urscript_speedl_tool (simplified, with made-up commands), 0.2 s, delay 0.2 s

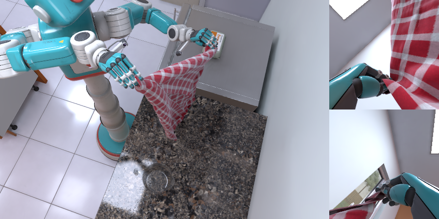R -44 490 254, 71 29 -64, 21 -96 -21, 0, tips 9 39 79, 16 33 83, 2 28 82, -8 28 81, -18 30 72. L 181 733 503, 81 11 -57, -3 99 16, 0, tips 10 -27 83, 15 -33 83, 2 -30 84, -8 -29 80, -17 -30 72. Camera 2122, 2 93 36, 100 -3 0

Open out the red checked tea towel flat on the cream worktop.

right: speedl(in_tool([-0.046, 0.016, -0.003, 0.08, 0.13, -0.02]), a=5)
right: rq_move(255)
right: set_thumb([0.000, 0.000, 0.000])
right: set_index([0.000, 0.000, 0.000])
right: set_middle([0.000, 0.000, 0.000])
right: set_ring([0.000, 0.000, 0.000])
right: set_little([0.000, 0.000, 0.000])
left: speedl(in_tool([-0.001, -0.070, -0.105, -0.30, 0.49, -0.02]), a=5)
left: rq_move(255)
left: set_thumb([0.000, 0.000, 0.000])
left: set_index([0.000, 0.000, 0.000])
left: set_middle([0.000, 0.000, 0.000])
left: set_ring([0.000, 0.000, 0.000])
left: set_little([0.000, 0.000, 0.000])
